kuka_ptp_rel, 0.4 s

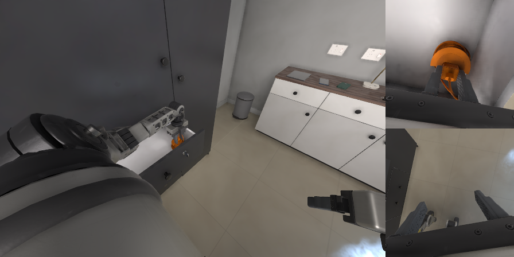R joints 113 43 -112 134 75 -65 -109, 376 -98 319, 37 17 -91, 42 -91 0, 94. L joints 21 43 -9 66 -137 88 80, 423 486 62, -1 0 -100, 100 1 -1, 30. Torso joints 445. Base. Head 44 42. Camera 99 58 625, 53 52 -67, 70 -72 0

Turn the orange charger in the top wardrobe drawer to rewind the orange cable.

R: PTP_REL {A1 0.06, A2 -0.01, A3 0.05, A4 -0.06, A5 0.14, A6 -0.02, A7 -0.08}
L: PTP_REL {A1 0.27, A2 -2.32, A3 3.34, A4 -0.51, A5 -3.70, A6 1.17, A7 13.88}
L: GRIP(20.1)
